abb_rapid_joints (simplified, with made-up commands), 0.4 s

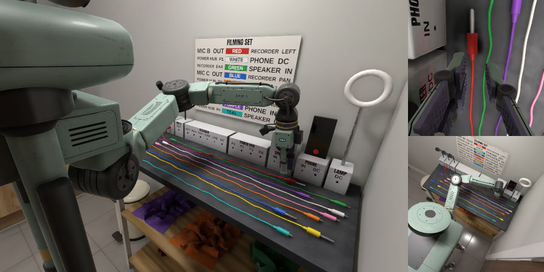R joints -23 108 84 98 -104 -86 11, 701 -265 910, 12 -11 -99, -99 -6 -12, 22. Torso joints 585. Base. Camera 59 -414 1252, 73 58 -37, 63 -78 3
MoveAbsJ [-23.3,108.4,83.8,97.9,-103.8,-85.6,10.6], v10, fine, tool0;
g_MoveTo 21.9;
Set_torso [584.5];
Set_base [0.0,0.0,0.0];

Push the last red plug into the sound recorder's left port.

MoveAbsJ [-21.0,107.7,85.3,96.4,-101.4,-84.8,11.9], v50, fine, tool0;
Set_base [0.1,0.1,0.0];
